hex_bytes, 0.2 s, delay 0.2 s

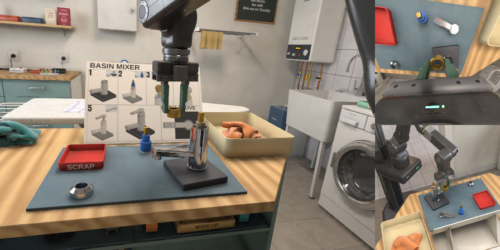R -27 153 652, 1 100 -1, 91 0 41, 37. Camera 330, 2 29 96, 100 -6 0

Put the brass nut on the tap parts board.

8B577FA037F5814821BFE
